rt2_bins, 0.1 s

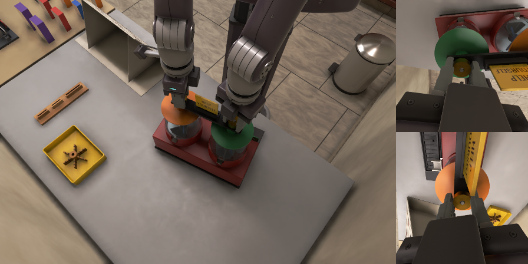R 402 -150 1082, -1 0 -100, 100 7 -1, 30. L 431 -5 1082, 0 0 -100, -44 -90 0, 30. Base. Camera 756 -5 1667, -42 -12 -90, -27 96 0

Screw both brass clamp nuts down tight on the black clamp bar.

0 128 128 128 127 128 86 197 128 128 127 128 128 86 197 128 128 128
